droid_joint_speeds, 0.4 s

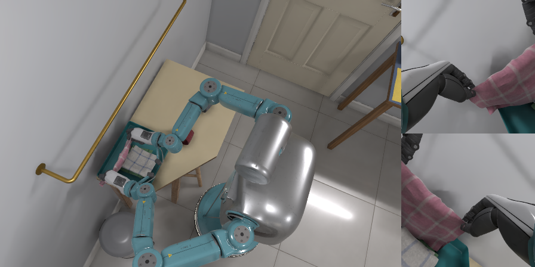R joints 90 12 -99 94 7 -81 97, 626 11 941, 55 1 -83, 83 1 55, 0, tips 15 39 124, 21 52 125, 4 52 125. L joints 108 47 -120 114 5 -62 108, 625 213 955, 56 1 -83, -83 -1 -56, 0, tips 15 -40 124, 22 -53 126, 3 -53 125. Torso joints 258. Base. Camera 249 414 2213, 8 -40 -91, -92 -39 10

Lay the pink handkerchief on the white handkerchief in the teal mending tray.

[-0.12, 0.01, -0.10, 0.15, -0.14, -0.15, 0.13, 1.00, 0.000, 0.000, 0.000, 0.000, 0.000, 0.000, 0.000, 0.000, 0.000, -0.12, 0.05, -0.06, 0.18, -0.19, -0.16, 0.11, 1.00, 0.000, 0.000, 0.000, 0.000, 0.000, 0.000, 0.000, 0.000, 0.000, -0.001, 0.000, 0.000, 0.000]
